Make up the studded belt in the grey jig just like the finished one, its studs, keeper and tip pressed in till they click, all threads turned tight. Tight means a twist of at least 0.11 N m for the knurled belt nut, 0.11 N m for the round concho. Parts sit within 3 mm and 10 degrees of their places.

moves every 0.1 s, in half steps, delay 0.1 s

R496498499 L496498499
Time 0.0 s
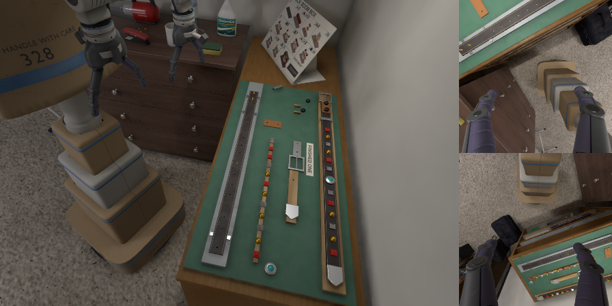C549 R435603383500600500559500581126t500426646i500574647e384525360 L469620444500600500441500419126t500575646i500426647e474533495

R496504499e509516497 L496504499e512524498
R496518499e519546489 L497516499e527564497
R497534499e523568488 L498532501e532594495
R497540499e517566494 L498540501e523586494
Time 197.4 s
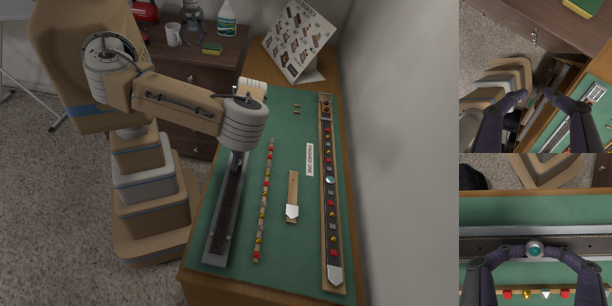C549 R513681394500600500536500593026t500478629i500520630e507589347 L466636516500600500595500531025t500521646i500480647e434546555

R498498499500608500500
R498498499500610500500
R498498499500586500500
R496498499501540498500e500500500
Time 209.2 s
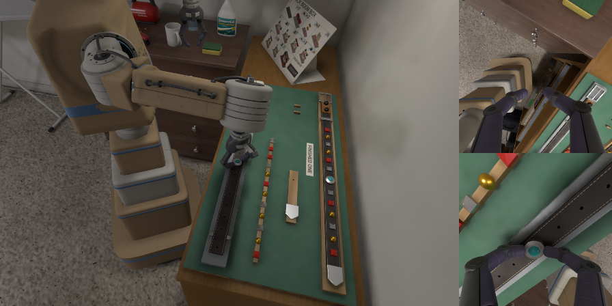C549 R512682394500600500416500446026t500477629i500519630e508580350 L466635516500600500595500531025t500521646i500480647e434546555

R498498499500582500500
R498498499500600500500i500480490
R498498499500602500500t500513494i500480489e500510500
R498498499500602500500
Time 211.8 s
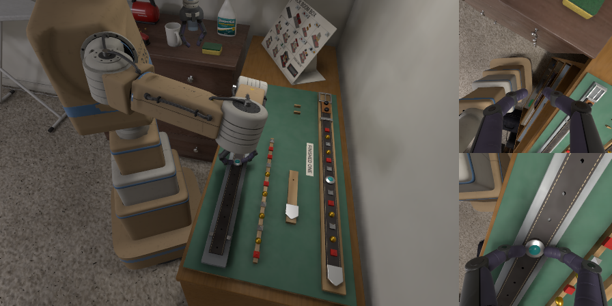C549 R513681394500600500598500521027t500477629i500520630e506590346 L466636516500600500595500531025t500521646i500480647e434546555

Rt500492501i500509501
Rt500496501i500508501
Ri500504500
Rt500501500i500501500
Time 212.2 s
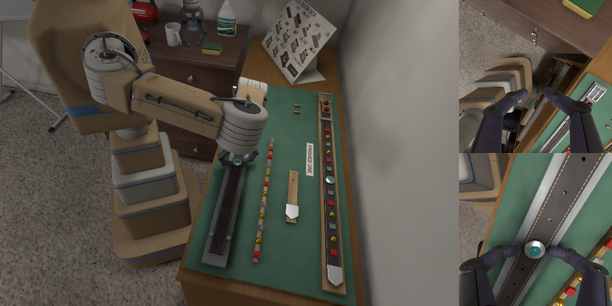C549 R513682394500600500598500521041t500470630i500527631e506590346 L466636516500600500595500531025t500521646i500480647e434546555

R498486499
R498476499e502482501
R498470499e503474503
R498472499e503472503
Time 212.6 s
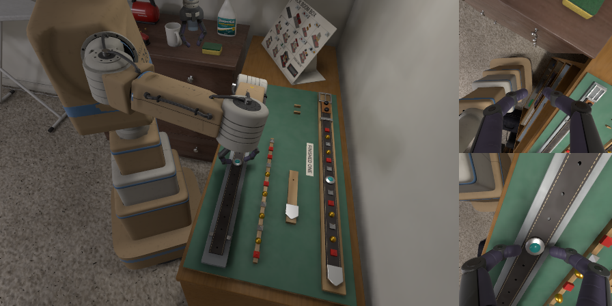C549 R513678394500600500598500521041t500471630i500529631e506589346 L466635516500600500595500531025t500521646i500480647e434546555

R498482499
hold
hold
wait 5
R501498496t500497500i500503500
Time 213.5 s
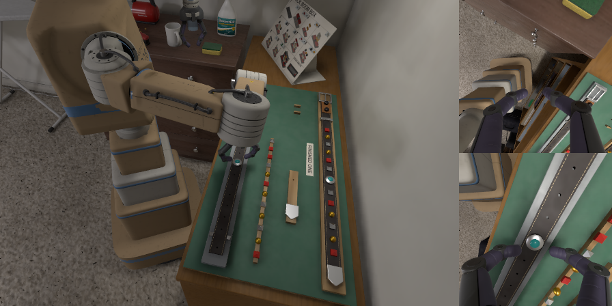C549 R513676394500600500598500521041t500471630i500529631e507585346 L466635516500600500595500531025t500521646i500480647e434546555

R505498491500502500500
R518498476500506500500
R536496459500508500500
R553496441500512500500
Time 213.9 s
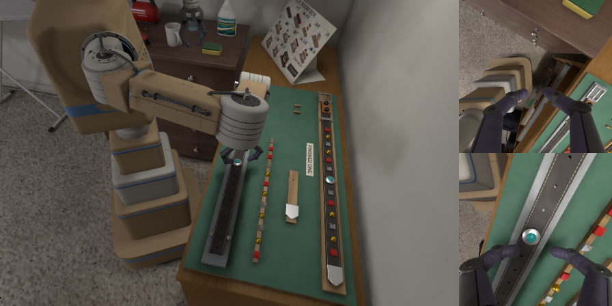C549 R516676390500600500598500518047t500468630i500531631e506585344 L466636516500600500595500531025t500521646i500480647e434546555

R563498430500518500500
R567498423501522498500
R567496423501524498500
R567496423498526499500
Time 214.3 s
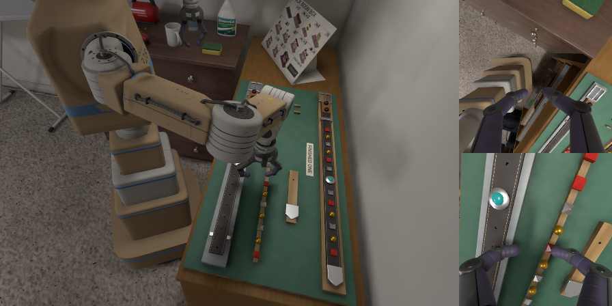C549 R530676375499600501600501504047t500468630i500531631e502584336 L466635516500600500595500531025t500521646i500480647e434546555

R569496423498526499500e503496505
R566498425499522497500e508492513
R565496429499518497500e515502524
R555496440499514497500e517506531
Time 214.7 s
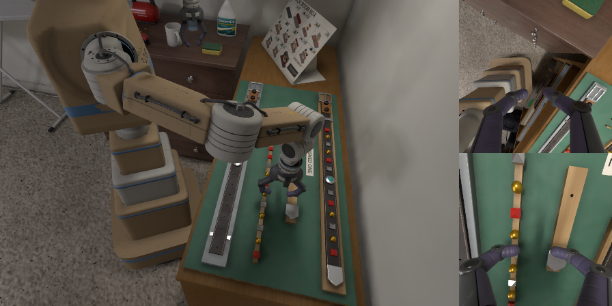C549 R544676360499600501599501488047t500468630i500531631e502583335 L466635516500600500595500531025t500521646i500480647e434546555

R543498453499510497500
R526496473499506497500
R510496489
R501496496
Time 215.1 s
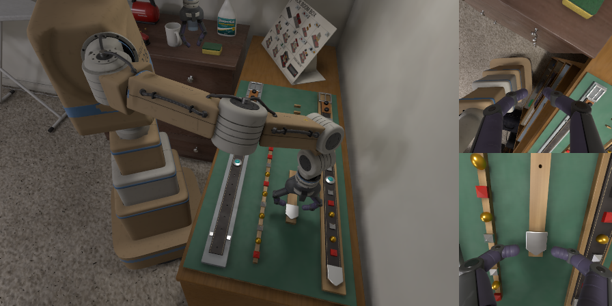C549 R554676349500600501598501480047t500468630i500531631e505585341 L467635516500600500595500531025t500521646i500480647e434546555

hold
hold
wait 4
R495496503
R494494504
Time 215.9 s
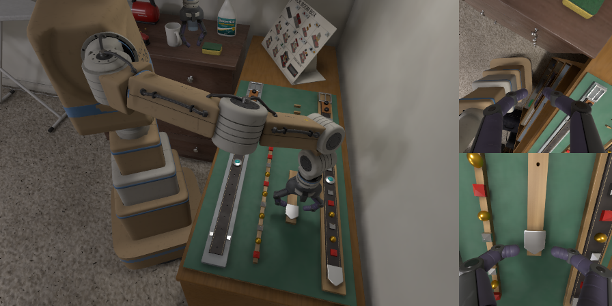C549 R554676349500600500598500480047t500468630i500531631e505585341 L466635516500600500595500531025t500521646i500480647e434546555

hold
hold
R496498501
hold
hold
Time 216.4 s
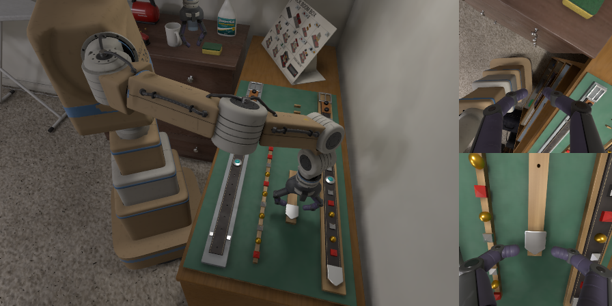C549 R554676349500600500598500480047t500468630i500531631e505585341 L466635516500600500595500531025t500521646i500480647e434546555

hold
hold
R496516501
R498536499
R498532499
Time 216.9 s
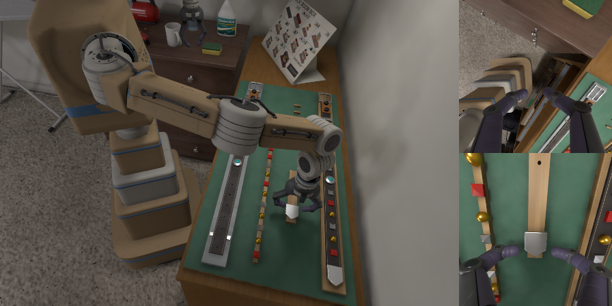C549 R554679349500600500598500480047t500468630i500531631e505586341 L466635516500600500595500531025t500521646i500480647e434546555

R498516499
R497508501
R496506501
R496502501
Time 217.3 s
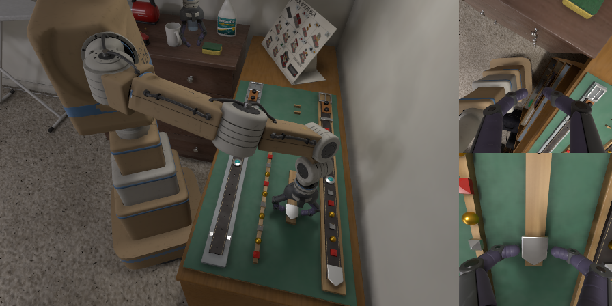C549 R554684349500600500598500480047t500468630i500531631e505589343 L466635516500600500595500531025t500521646i500480647e434546555

hold
hold
Rt500504500i500495500
hold
Rt500504500i500495500
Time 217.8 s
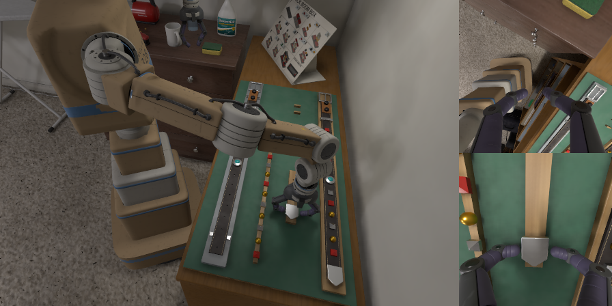C549 R554684349500600500598500480043t500470630i500529631e505590343 L466635516500600500595500531025t500521646i500480647e434546555

Rt500506500i500495500
Rt500501500i500495500
Ri500498499
Rt500503498i500494497
Rt500507497i500491496
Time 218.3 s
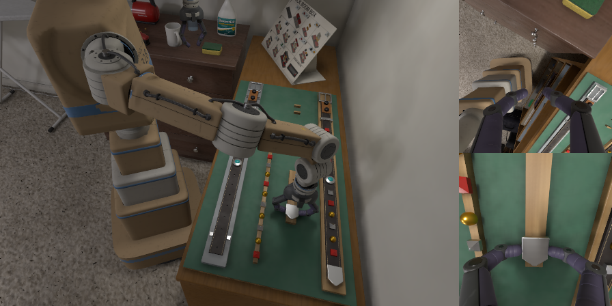C549 R554684348500600500598500480037t500472631i500526631e505590343 L466635516500600500595500531025t500521646i500480647e434546555

Ri500491496
Rt500507497i500490496
Rt500507498
hold
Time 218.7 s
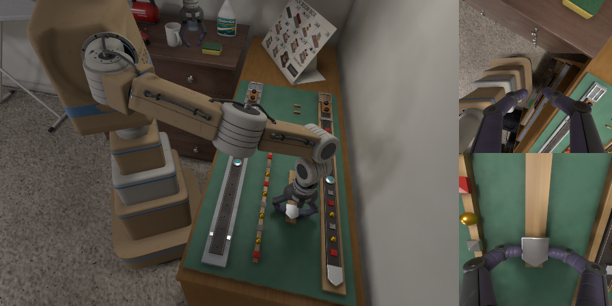C549 R554684349500600500598500480035t500473630i500525630e505590343 L466635516500600500595500531025t500521646i500480647e434546555

hold
R496490501
R496482501
R496476501
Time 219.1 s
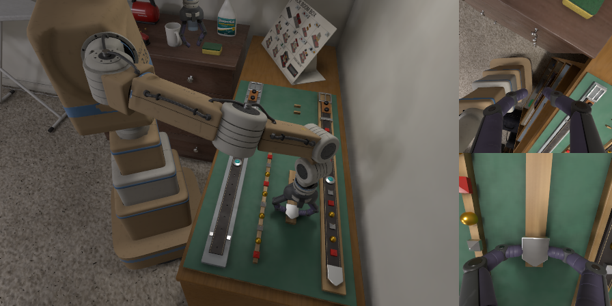C549 R554684348500600500598500480035t500473630i500525630e505589343 L466635516500600500595500531025t500521646i500480647e434546555

R496472501
R497468503
R495470503
R496480501
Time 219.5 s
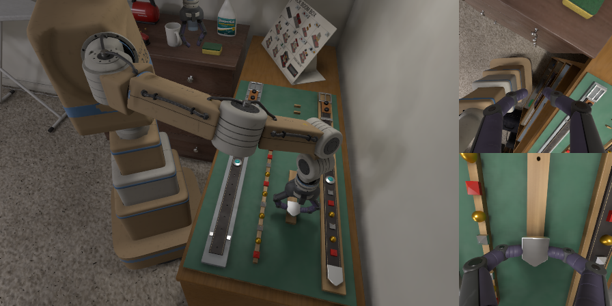C549 R554678348500600500598500480035t500473630i500525630e505586341 L466635516500600500595500531025t500521646i500480647e434546555

hold
hold
hold
hold
R494496500
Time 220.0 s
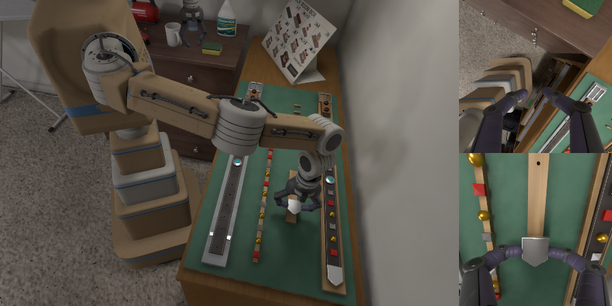C549 R554676348500600500598500480035t500473630i500525630e505585341 L466635516500600500595500531025t500521646i500480647e434546555

R486496498
R468496488
R450496478
R433496468
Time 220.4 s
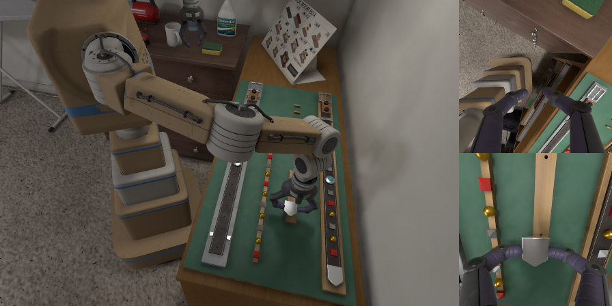C549 R550676346500600500598500480035t500473630i500525630e502585337 L467636516500600500595500531025t500521646i500480647e434546555

R420496462
R409496456e438492425
R409496456499500502500
R407498455
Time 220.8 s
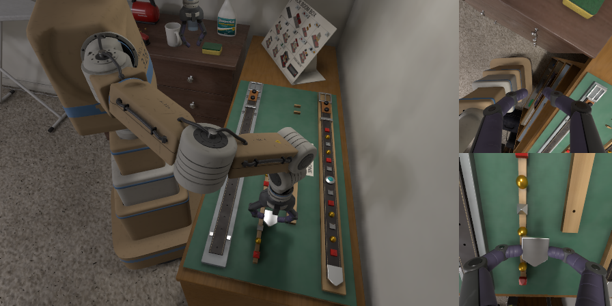C549 R533676337501600500598499480035t500473630i500525630e490584320 L466635516500600500595500531025t500521646i500480647e434546555

R410496454
R408496453
R407498455
R414498460
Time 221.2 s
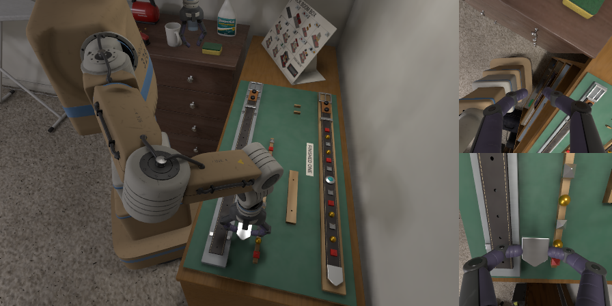C549 R513676327500600500598500480035t500474630i500525630e472584307 L466635516500600500595500531025t500521646i500480647e434546555

R424498463
R440504470
R458512480e463506492
R480516491e486508498
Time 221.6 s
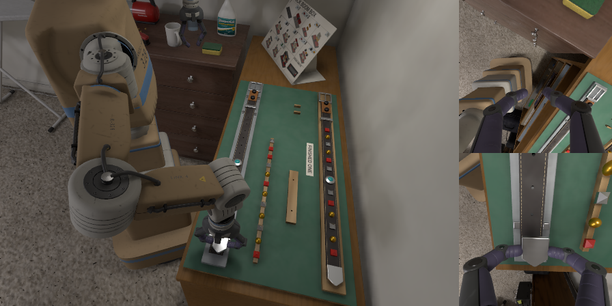C549 R498677319500600500598500480035t500474630i500525630e456584300 L466635516500600500595500531025t500521646i500480647e434546555

R490516497
R496508499
hold
R497498501
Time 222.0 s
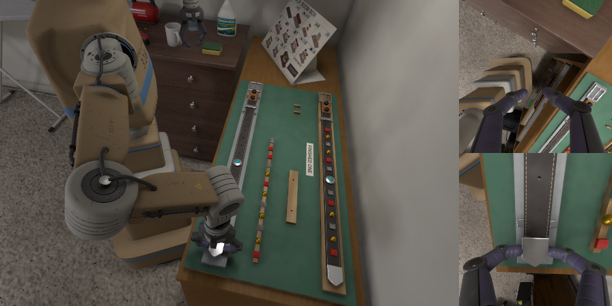C549 R497681318500600500598500480035t500474630i500525630e454585300 L466635516500600500595500531025t500521646i500480647e434546555

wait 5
R499496502
R501496503
hold
hold
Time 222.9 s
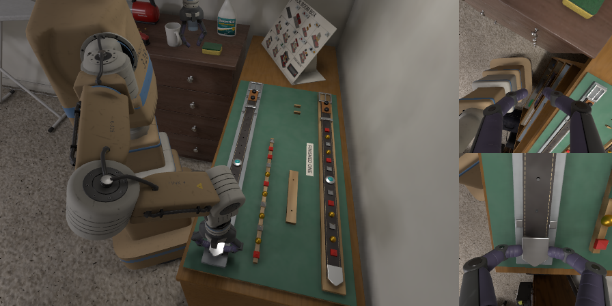C549 R497681319500600500598500480035t500474630i500525630e454585300 L466635516500600500595500531025t500521646i500480647e434546555

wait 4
R496498501
R496500499501500498500
R496502499
R497502501
R497502501
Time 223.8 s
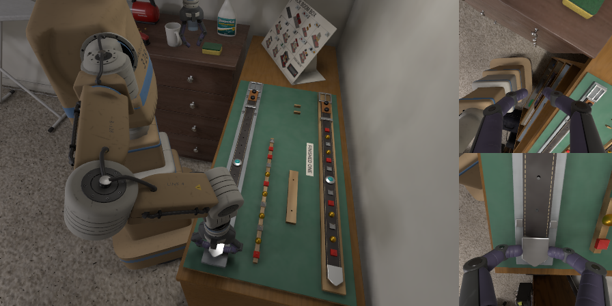C549 R497681318500600500598500480035t500474630i500525630e454585300 L466635516500600500595500531025t500521646i500480647e434546555

R497502501
hold
R497498501
hold
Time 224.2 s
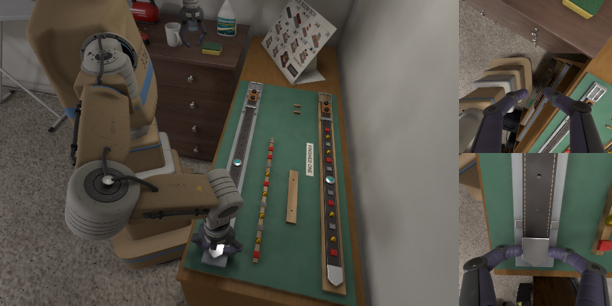C549 R497682318500600500598500480035t500474630i500525630e454585300 L466635516500600500595500531025t500521646i500480647e434546555

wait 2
Rt500504499i500495499
Rt500501500i500499500
Rt500498500i500502500
Rt500495500i500504500
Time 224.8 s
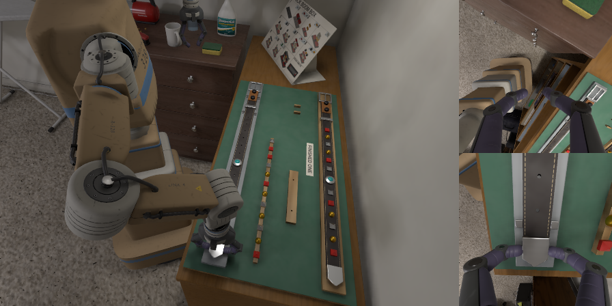C549 R497682318500600500598500480037t500473630i500526631e454585300 L466635516500600500595500531025t500521646i500480647e434546555

hold
hold
Ri500502500
hold
R499492502
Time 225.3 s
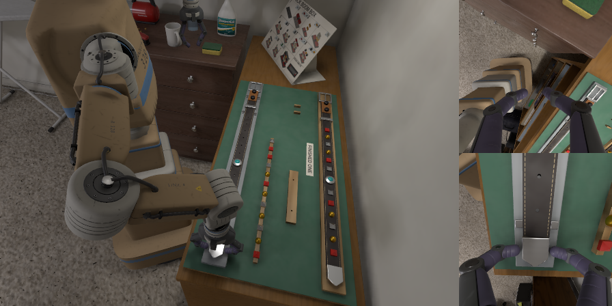C549 R497683318500600500598500480045t500468630i500530630e454585300 L466635516500600500595500531025t500521646i500480647e434546555

R499484502
R499480504
R500480506
R500484506
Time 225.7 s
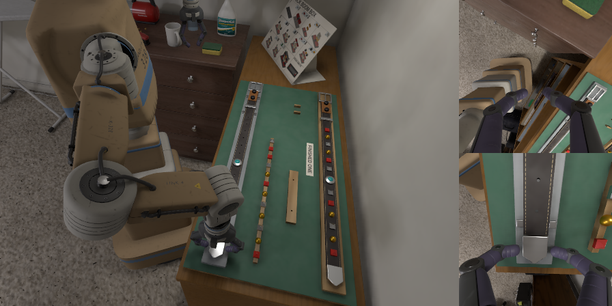C549 R497680319500600500598500480046t500468630i500531630e453585300 L466635516500600500595500531025t500521646i500480647e434546555

R499490504
hold
hold
Rt500503500i500495500
hold
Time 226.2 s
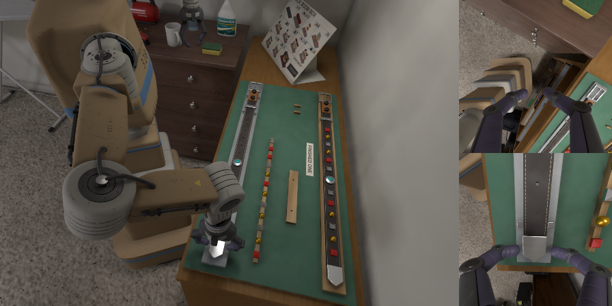C549 R497678319500600500598500480046t500468630i500531630e453585300 L466635516500600500595500531025t500521646i500480647e434546555

Rt500507500i500495500
Ri500495500
Ri500495500
Rt500502500i500495500
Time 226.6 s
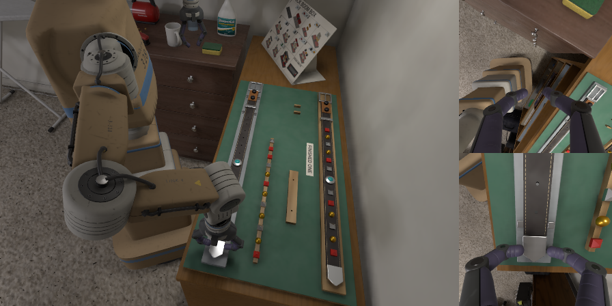C549 R497679319500600500598500480033t500475630i500524630e454585300 L466635516500600500595500531025t500521646i500480647e434546555

Rt500502500i500495500
Rt500503500i500495500
Rt500503500i500495500
Rt500504500i500495500
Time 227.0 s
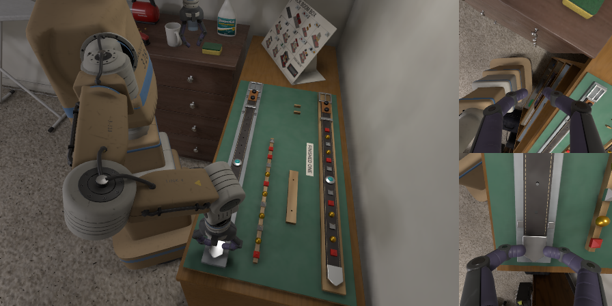C549 R497679319500600500598500480024t500478630i500518630e454585300 L466635516500600500595500531025t500521646i500480647e434546555

Rt500504500i500495500
Rt500504500i500495500
Rt500504500i500495500
Rt500504500i500495500
